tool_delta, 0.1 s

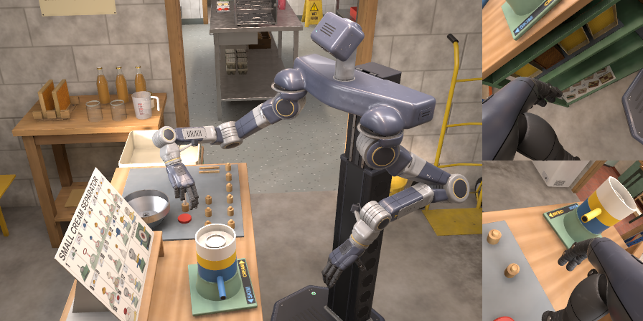R -209 950 1414, 0 100 -1, 55 -1 -83, 68, tips 15 6 125, 24 88 126, 6 88 125, -10 40 66, -21 39 60. L 302 1043 1127, 23 97 7, 96 -23 14, 96, tips 15 12 123, 21 -106 124, 4 -106 125, -13 -107 121, -28 -104 102. Base. Camera 1093, -1 49 87, 100 2 0

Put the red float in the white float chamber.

R509455540501501495501t500500500i500500500m500500500r500500500l500500499 L500500500r500500500 B500500500
